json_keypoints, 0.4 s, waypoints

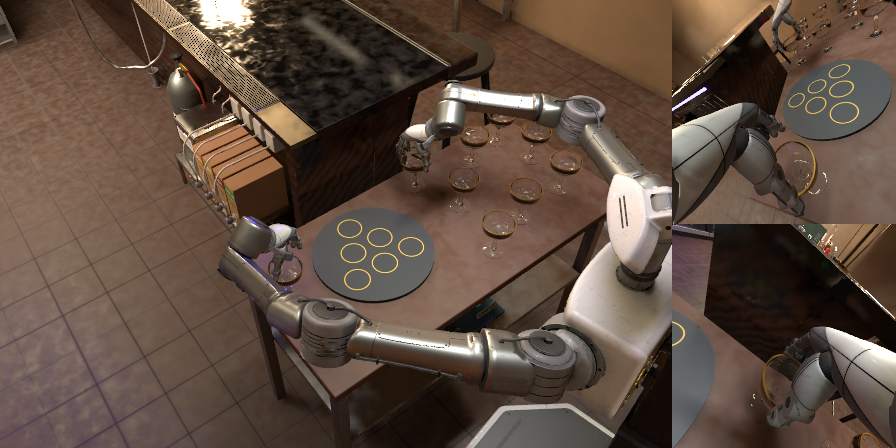R 770 -249 144, 0 0 -100, 100 -10 0, 81, tips 11 4 134, 25 100 137, 6 102 135, -12 99 131. L 765 263 150, 0 0 -100, -40 92 0, 104, tips 9 9 133, 25 -111 135, 6 -111 135, -11 -112 131. Base. Camera -78 864 1368, 50 -46 -73, -72 -69 -5
{"right": {"points": [770.0, -248.8, 264.1, 720.1, -243.9, 143.9, 820.6, -254.0, 144.2], "thumb": [10.9, 4.1, 134.2], "index": [25.1, 100.4, 136.9], "middle": [6.4, 102.2, 135.4], "ring": [-11.8, 99.4, 131.1]}, "left": {"points": [765.2, 263.2, 269.6, 740.6, 319.9, 149.6, 789.5, 206.4, 149.6], "thumb": [8.9, 8.8, 133.4], "index": [24.9, -111.1, 135.3], "middle": [6.5, -110.8, 135.3], "ring": [-11.3, -111.5, 131.3]}, "base": [0.0, 0.0, 0.000]}

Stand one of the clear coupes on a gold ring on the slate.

{"right": {"points": [759.2, -146.8, 289.4, 716.7, -147.8, 169.4, 802.0, -146.2, 169.5], "thumb": [9.9, 16.9, 134.2], "index": [24.8, 98.5, 137.6], "middle": [6.4, 95.3, 135.4], "ring": [-10.9, 94.2, 131.1]}, "left": {"points": [765.3, 263.8, 269.2, 741.0, 319.7, 149.0, 789.5, 207.3, 149.3], "thumb": [9.3, 8.3, 134.0], "index": [24.9, -110.4, 135.9], "middle": [6.5, -111.1, 135.3], "ring": [-11.4, -113.2, 131.3]}, "base": [0.0, 0.1, 0.000]}
